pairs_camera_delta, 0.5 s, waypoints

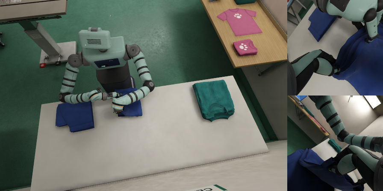R -199 11 1089, 45 26 86, 88 -29 -37, 1, tips 12 27 104, 18 40 105, 3 41 107. L -169 122 1044, 47 25 85, 85 -37 -36, 0, tips 14 -38 103, 19 -50 105, 5 -48 104. Base. Camera 1147, 0 -37 -93

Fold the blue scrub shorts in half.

R: position x=+0 y=+0 z=+0 rotation rx=+0.0 ry=+0.1 rz=-0.1 grip=-1 thumb thumb_x=+6 thumb_y=+40 thumb_z=-23 index index_x=-6 index_y=-27 index_z=-18 middle middle_x=+3 middle_y=-16 middle_z=-11 | L: position x=+0 y=-1 z=+0 thumb thumb_x=+5 thumb_y=-33 thumb_z=-24 index index_x=-2 index_y=+24 index_z=-12 middle middle_x=-1 middle_y=+10 middle_z=-5 | base forward=+0 left=+0 turn_left=+0.0
